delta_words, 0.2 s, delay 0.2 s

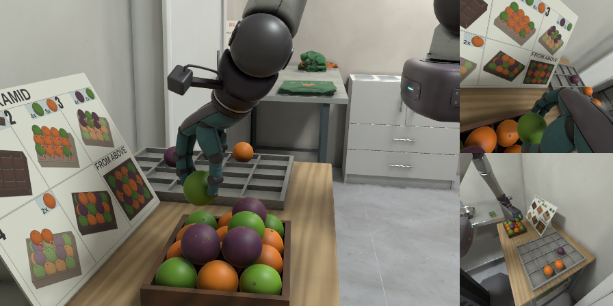R -42 234 682, 0 100 1, -60 0 80, 47, tips 15 16 124, 23 78 125, 6 78 125, -10 43 56, -22 41 51. Base. Camera 1205, 0 27 96, 100 -1 0

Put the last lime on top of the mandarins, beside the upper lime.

R right 12 down 39 near 41 ccw 1 close 15t500512498i499495500m500494499r500500500l501499501 B500500500
